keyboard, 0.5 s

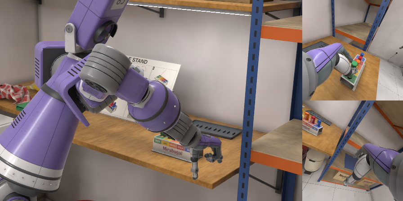R 181 583 1378, 19 97 16, 75 -25 62, 61, tips 15 -5 125, 15 98 125, 6 44 74, -10 40 66. L 62 568 1837, 9 71 -70, -99 0 -12, 7, tips 16 -31 124, 16 -61 125, 6 -45 63, -10 -43 56. Base. Camera 1561, 1 27 96, 100 -2 0

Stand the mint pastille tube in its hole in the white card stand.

L> f35 w1 x7
